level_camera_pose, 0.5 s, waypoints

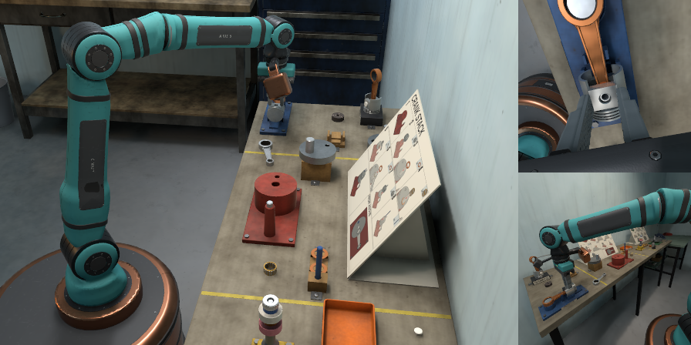R 48 773 1573, 0 100 0, 99 0 -14, 27. Camera 853, 0 55 83, 100 1 0
R512693643500600500599500486027

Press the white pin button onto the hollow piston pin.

R514678635500600499599500486038
